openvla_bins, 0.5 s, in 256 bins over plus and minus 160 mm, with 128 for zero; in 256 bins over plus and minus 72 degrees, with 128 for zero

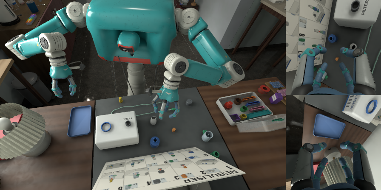R -347 -13 645, -2 89 46, -27 44 -86, 50, tips 0 -32 123, 31 0 123, 0 32 123, -31 0 123. L 89 77 609, -13 87 47, -90 -30 31, 49, tips 0 31 123, 32 0 123, 0 -32 123, -32 0 123. Base. Camera 696, 0 -61 -80

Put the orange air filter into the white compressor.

127 127 128 128 128 128 101 128 128 128 128 128 128 128 128 128 128 128 128 128 129 128 128 128 128 101 128 128 128 128 128 128 128 128 128 128 128 128 130 126 133
